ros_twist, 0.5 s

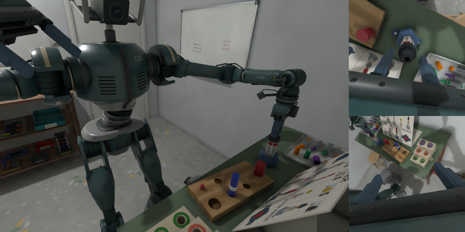R 335 -211 449, 47 57 -68, 68 -72 -13, 110. L 501 448 154, 1 -1 -100, -17 99 -1, 53. Base. Camera 738 -234 496, -72 55 -43, 60 80 2

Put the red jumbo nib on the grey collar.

right_twist: {linear: {x: 0.000, y: 0.000, z: 0.000}, angular: {x: 0.00, y: 0.00, z: 0.00}}
right_gripper: {position: 0.110}
left_twist: {linear: {x: -0.025, y: -0.139, z: 0.031}, angular: {x: -0.09, y: 0.18, z: 1.01}}
left_gripper: {position: 0.030}
cmd_vel: {linear: {x: 0.000, y: 0.000}, angular: {z: 0.000}}
